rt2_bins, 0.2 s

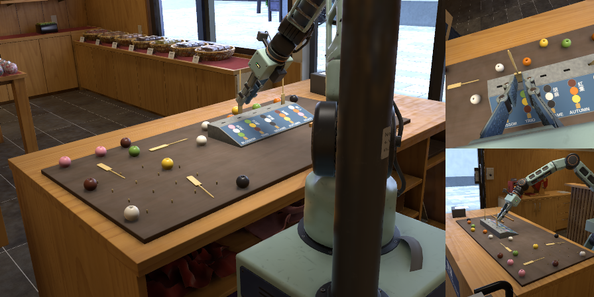R 659 -355 116, 67 3 -74, 5 -100 0, 14. Base. Camera -352 532 468, 74 -58 -35, -63 -77 -5

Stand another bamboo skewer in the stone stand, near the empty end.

0 129 130 126 125 128 126 255 128 128 128
